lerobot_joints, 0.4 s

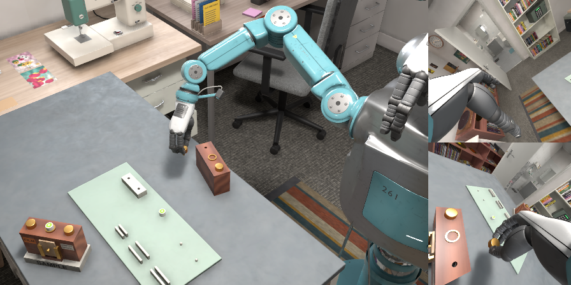R joints 56 121 -68 99 143 -43 -56, 340 -593 124, 1 0 -100, 97 26 1, 16, tips 16 30 124, 24 61 125, 6 60 125. L joints 164 -18 -53 11 62 -114 29, 437 7 613, 11 0 -99, -99 0 -11, 96, tips 15 12 123, 21 -106 124, 4 -106 125. Torso joints 225. Base. Camera 1042 165 1048, -56 -50 -66, -67 75 -1
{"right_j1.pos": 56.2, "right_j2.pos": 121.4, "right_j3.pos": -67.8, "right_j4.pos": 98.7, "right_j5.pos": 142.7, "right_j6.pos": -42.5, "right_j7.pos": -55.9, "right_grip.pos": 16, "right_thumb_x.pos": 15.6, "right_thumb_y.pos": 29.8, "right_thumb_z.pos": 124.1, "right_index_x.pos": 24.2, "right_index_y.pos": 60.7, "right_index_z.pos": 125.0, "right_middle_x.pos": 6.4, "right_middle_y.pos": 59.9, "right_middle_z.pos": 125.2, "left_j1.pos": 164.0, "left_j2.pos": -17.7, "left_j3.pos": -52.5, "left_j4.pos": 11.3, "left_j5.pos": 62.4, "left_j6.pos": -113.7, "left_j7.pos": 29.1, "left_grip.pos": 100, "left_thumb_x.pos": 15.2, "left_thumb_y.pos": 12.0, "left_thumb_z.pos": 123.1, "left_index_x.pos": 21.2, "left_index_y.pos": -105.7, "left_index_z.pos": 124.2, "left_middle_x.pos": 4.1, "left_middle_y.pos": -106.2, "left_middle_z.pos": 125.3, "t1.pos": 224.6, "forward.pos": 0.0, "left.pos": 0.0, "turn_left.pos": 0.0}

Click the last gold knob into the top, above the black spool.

{"right_j1.pos": 68.5, "right_j2.pos": 132.6, "right_j3.pos": -78.3, "right_j4.pos": 109.1, "right_j5.pos": 140.9, "right_j6.pos": -44.9, "right_j7.pos": -57.9, "right_grip.pos": 1, "right_thumb_x.pos": 17.9, "right_thumb_y.pos": 56.5, "right_thumb_z.pos": 114.2, "right_index_x.pos": 21.3, "right_index_y.pos": 47.9, "right_index_z.pos": 120.8, "right_middle_x.pos": 5.6, "right_middle_y.pos": 46.9, "right_middle_z.pos": 119.1, "left_j1.pos": 164.0, "left_j2.pos": -17.7, "left_j3.pos": -52.5, "left_j4.pos": 11.3, "left_j5.pos": 62.4, "left_j6.pos": -113.6, "left_j7.pos": 29.1, "left_grip.pos": 100, "left_thumb_x.pos": 15.2, "left_thumb_y.pos": 12.0, "left_thumb_z.pos": 123.1, "left_index_x.pos": 21.2, "left_index_y.pos": -105.7, "left_index_z.pos": 124.2, "left_middle_x.pos": 4.1, "left_middle_y.pos": -106.2, "left_middle_z.pos": 125.3, "t1.pos": 224.7, "forward.pos": 0.0, "left.pos": 0.1, "turn_left.pos": 0.0}
